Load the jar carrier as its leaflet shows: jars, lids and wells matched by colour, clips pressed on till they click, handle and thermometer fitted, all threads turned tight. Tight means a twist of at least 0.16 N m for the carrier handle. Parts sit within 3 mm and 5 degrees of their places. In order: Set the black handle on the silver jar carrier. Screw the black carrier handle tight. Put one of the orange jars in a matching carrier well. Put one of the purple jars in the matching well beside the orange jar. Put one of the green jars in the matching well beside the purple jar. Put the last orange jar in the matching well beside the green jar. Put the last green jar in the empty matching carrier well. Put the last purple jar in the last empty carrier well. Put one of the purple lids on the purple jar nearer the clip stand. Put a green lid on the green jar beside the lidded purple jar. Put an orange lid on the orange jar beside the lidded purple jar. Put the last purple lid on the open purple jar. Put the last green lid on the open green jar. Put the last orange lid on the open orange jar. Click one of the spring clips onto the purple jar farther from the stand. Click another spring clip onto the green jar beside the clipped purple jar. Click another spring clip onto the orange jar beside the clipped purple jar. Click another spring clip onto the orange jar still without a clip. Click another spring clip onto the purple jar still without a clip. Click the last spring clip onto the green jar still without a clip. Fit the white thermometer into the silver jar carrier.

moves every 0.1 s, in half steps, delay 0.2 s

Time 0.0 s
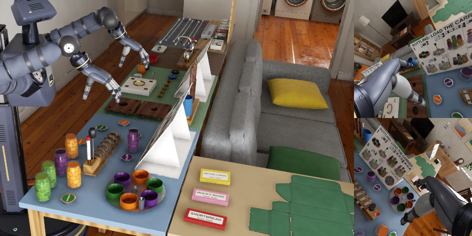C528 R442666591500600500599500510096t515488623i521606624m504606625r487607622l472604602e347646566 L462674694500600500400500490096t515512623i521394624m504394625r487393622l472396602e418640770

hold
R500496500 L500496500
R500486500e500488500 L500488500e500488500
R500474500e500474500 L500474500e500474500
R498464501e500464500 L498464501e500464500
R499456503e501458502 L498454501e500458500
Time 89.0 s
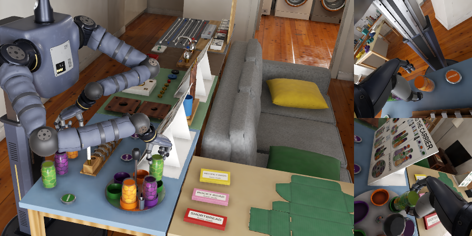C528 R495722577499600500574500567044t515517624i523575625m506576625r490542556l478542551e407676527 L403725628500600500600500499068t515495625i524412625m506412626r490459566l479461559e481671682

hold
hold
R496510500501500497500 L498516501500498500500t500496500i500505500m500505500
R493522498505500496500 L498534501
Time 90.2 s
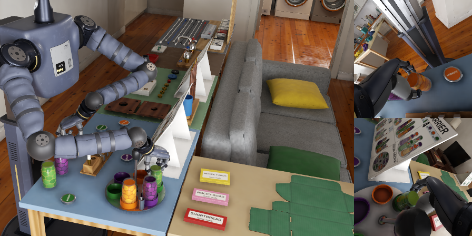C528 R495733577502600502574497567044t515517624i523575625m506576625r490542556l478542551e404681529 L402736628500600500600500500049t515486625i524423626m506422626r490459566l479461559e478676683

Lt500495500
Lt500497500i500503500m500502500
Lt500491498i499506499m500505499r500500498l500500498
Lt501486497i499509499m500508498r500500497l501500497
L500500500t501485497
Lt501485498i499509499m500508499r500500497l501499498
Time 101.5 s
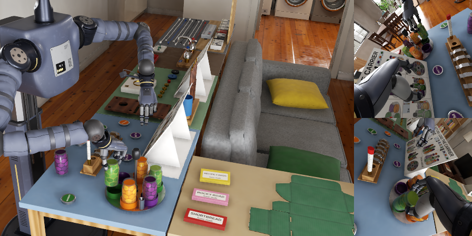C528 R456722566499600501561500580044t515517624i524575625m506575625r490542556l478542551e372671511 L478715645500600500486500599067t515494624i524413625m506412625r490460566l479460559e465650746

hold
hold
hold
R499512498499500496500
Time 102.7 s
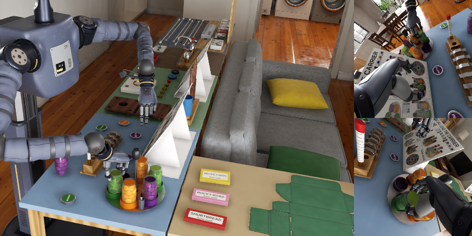C528 R458733565504600501563497578044t515516624i524575625m506575625r490543556l478542550e371675513 L478715645500600500486500599067t515494624i524413625m506412625r490460566l479460559e465650746

hold
R500504500t501508499i500496499m500496499
Rt500499500i500499500m500499500
Rt500499500i500502500m500502500
Rt500498500i500503500m500503500
R500502500t500497500i500504500m500505500
R500496500t500493500i500509500m500508500r500499502l500499501
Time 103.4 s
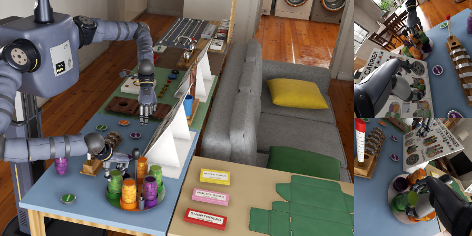C528 R458733565504600500563497578047t515514624i524576625m506576625r490543556l478542550e371676513 L477715645500600500486500599067t515494624i524413625m506412625r490460566l479460559e465650746

R500480500t500490500i499510500m500510500r500497503l501498505
R498464501t500494500r500498506l500498504
R488446503500494500500r500499504l501498506
R472438505500486500500i500501500
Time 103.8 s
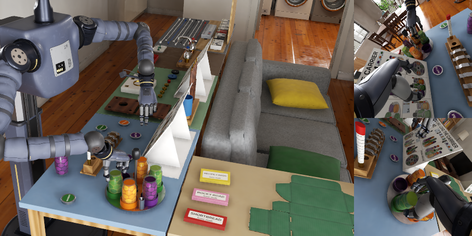C528 R458731565504600500563497578065t515506625i524586625m506586625r490541558l478540553e371675513 L478715645500600500486500599067t515494624i524413625m506412625r490460566l479460559e465650746

R439452509501468502500r500500502l501500504
R404476514499450503500r500500502l500500502
R386496521499440503500r500500502
R382508529501436502500r500500502l500500501
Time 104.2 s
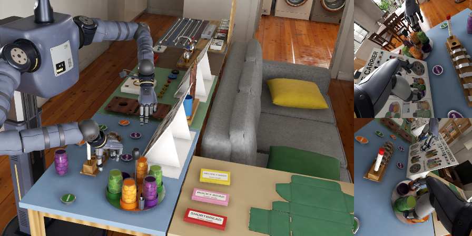C528 R448720567503600501548498587068t515505624i523588625m506588625r490540563l479539558e368669510 L478715645500600500486500599067t515494624i524413625m506412625r490460566l479460559e465650746

R387512540501436504500r500500502
R394512552500436504500r500500502
R402512568499434503500
R409512581499434503500
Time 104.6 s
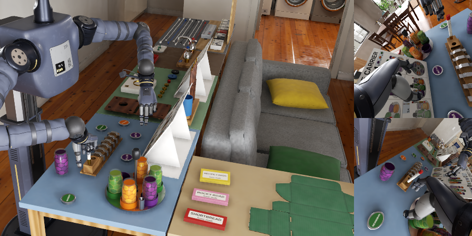C528 R423721574502600501504499600068t515505624i524588625m506588625r490540565l478539560e359664508 L477715645500600500486500599067t515494624i524413625m506412625r490460566l479460559e465650746

R417512584499438503500e547550522
R428510580499446503500
R449506561498460501500
R470504538500476500500
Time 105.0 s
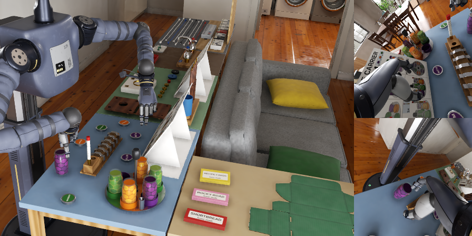C528 R404724591501600500458500591068t515505624i524588625m506588625r490540566l478539560e365672511 L478715645500600500486500599067t515494624i524413625m506412625r490460566l479460559e465650746

R485502517501488502500
hold
hold
hold
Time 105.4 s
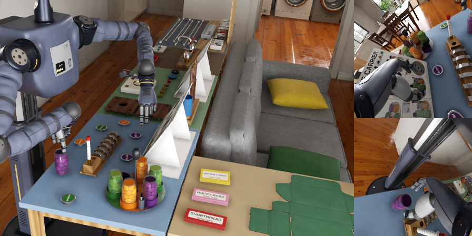C528 R398725598500600500443500582068t515505624i524588625m506588625r490540566l478539560e372679516 L478715645500600500486500599067t515494624i524413625m506412625r490460566l479460559e465649746

hold
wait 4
R503518501t500505500i500495500m500495500
R503536501
R500540500i500495500m500495500
